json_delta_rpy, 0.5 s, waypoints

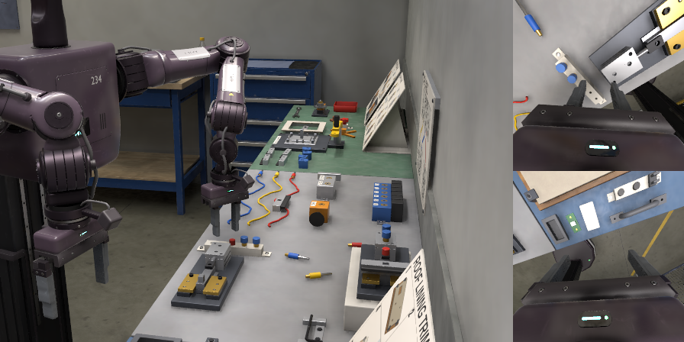R 384 -342 211, 0 0 -100, 0 -100 0, 110. L 341 234 88, 0 0 -100, -48 -88 0, 45. Base. Camera 1018 -998 694, -41 86 -31, 90 43 -1

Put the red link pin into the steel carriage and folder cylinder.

{"right": {"position": {"x": 0.1, "y": -1.0, "z": -0.3}, "rotation": {"roll": 0.0, "pitch": 0.0, "yaw": 0.1}}, "left": {"position": {"x": -6.9, "y": 44.1, "z": -12.2}, "rotation": {"roll": 0.0, "pitch": 0.2, "yaw": 38.8}, "grip": 0.25}, "base": {"forward": -0.1, "left": -0.6, "turn_left": 0.0}}
